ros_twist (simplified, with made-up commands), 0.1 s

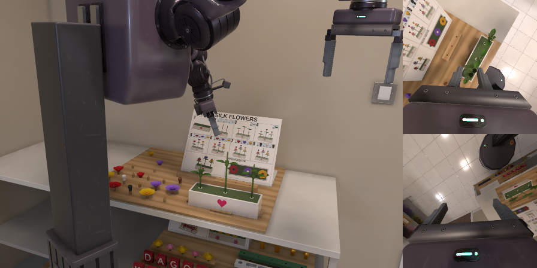R 290 -440 557, 0 0 -100, 0 100 0, 110. L 432 65 296, 26 -23 -94, -65 -76 0, 35. Base. Camera -395 -692 622, 68 68 -29, 71 -70 3

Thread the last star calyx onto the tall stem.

right_twist: {linear: {x: -0.001, y: -0.003, z: -0.001}, angular: {x: 0.00, y: 0.00, z: 0.00}}
right_gripper: {position: 0.110}
left_twist: {linear: {x: -0.032, y: -0.102, z: -0.001}, angular: {x: 0.01, y: 0.00, z: -0.27}}
left_gripper: {position: 0.033}
cmd_vel: {linear: {x: 0.000, y: 0.000}, angular: {z: 0.00}}
